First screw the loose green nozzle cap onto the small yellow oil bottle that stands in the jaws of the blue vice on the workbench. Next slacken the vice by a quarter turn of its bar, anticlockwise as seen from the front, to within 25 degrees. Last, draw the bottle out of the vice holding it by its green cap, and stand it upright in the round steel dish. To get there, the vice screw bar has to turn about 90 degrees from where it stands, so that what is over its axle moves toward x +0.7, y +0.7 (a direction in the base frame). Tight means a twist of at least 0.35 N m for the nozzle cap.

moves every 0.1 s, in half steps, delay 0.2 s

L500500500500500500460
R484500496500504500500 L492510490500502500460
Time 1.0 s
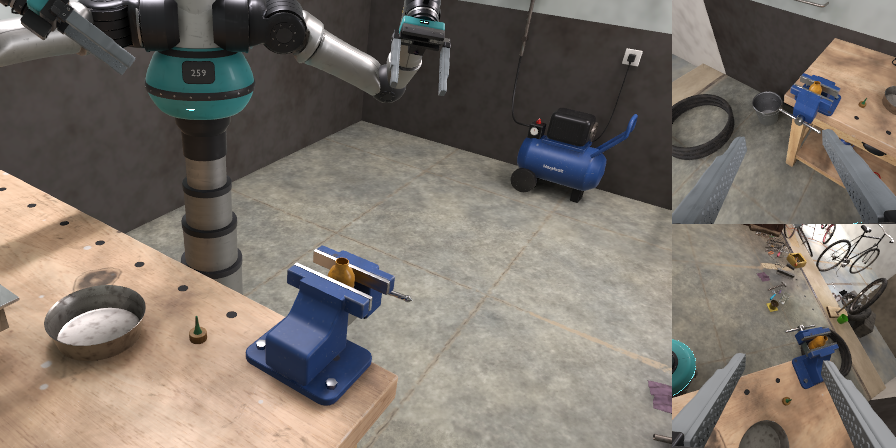C531 R423563464576564510542463417080e342569494 L542579506494560420401489499080e535600587

R464500489500512500500 L482526473498508500460
R443500482500518500500 L468544455497512497460
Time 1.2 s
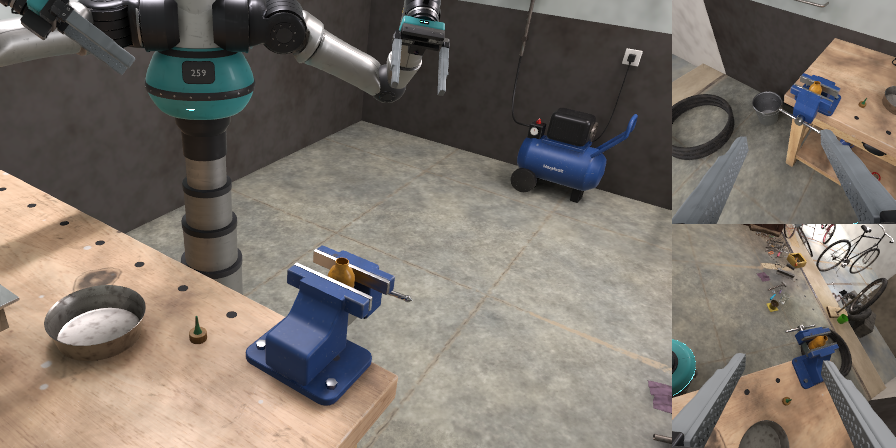C531 R423563464576564509542463417080e342569494 L542579506494560420401489499072e535600587

R431500479500522500500 L459560439495516497460
R433500480500520500500 L452570429493520496460
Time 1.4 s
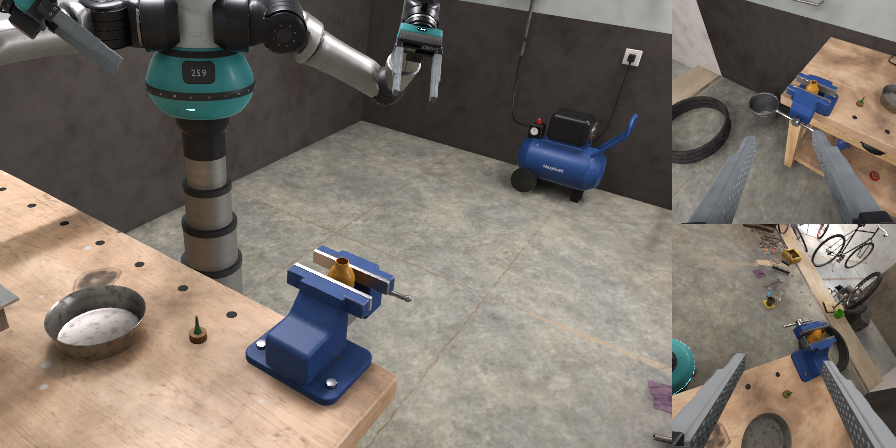C531 R416563462576564504535463414080e337569498 L538584500490559420401489504050e534603587

R445500482500516500500 L447576421493520496460
R464500487500512500500 L446580419493520496500
